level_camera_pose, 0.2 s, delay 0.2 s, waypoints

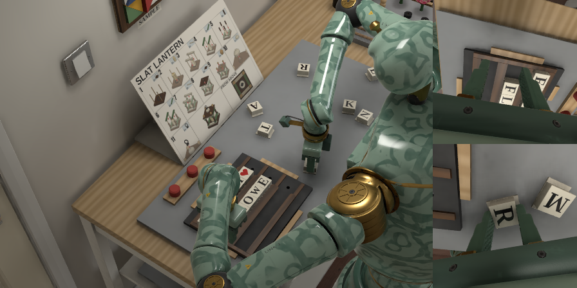R 189 1417 1118, -1 100 2, 24 -1 97, 33. L -54 1336 846, 0 100 1, -81 0 59, 44. Base. Camera 1457, -4 76 64, 100 5 0
R547854530499600502524499597033 L487834462500600501419500559044 B500500500

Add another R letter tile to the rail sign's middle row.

R547854530499600502524498597023 L487834462500600501419500558045
